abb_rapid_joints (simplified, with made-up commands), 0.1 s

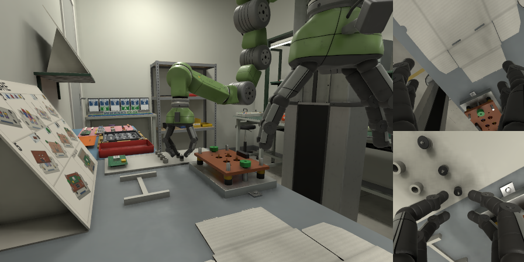R joints -15 -11 30 88 136 131 -1, 438 -87 44, 4 7 -100, -86 51 0, 28, tips 18 -22 147, 18 22 146, -18 22 147, -18 -22 147. L joints 32 -24 77 62 114 155 -132, 404 398 173, 0 0 -100, 83 -56 0, 126, tips 18 74 147, 18 -74 147, -18 -74 147, -18 74 147. Torso joints 766. Base. Camera 661 585 228, -38 -91 -16, -92 39 -1
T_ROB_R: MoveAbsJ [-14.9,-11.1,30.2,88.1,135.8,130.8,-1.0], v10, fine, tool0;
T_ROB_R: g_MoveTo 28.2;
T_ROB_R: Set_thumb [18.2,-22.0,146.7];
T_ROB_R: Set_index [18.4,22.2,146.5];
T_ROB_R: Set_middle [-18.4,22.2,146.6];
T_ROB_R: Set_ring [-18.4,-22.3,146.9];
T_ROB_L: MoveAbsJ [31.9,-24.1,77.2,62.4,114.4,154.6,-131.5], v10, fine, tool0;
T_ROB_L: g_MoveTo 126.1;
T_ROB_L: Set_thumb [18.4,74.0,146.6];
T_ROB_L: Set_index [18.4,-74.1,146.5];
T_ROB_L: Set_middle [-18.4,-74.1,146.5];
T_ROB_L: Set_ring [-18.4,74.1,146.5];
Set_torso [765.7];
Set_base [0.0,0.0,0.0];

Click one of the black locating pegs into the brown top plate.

T_ROB_R: MoveAbsJ [-15.1,-10.4,28.1,87.6,137.7,127.7,1.1], v100, fine, tool0;
T_ROB_R: g_MoveTo 15.1;
T_ROB_R: Set_thumb [18.2,-13.2,143.7];
T_ROB_R: Set_index [18.4,9.8,142.5];
T_ROB_R: Set_middle [-18.4,9.8,142.5];
T_ROB_R: Set_ring [-18.4,-8.9,141.9];
T_ROB_L: MoveAbsJ [31.9,-24.2,77.7,62.1,114.1,154.9,-131.8], v20, fine, tool0;
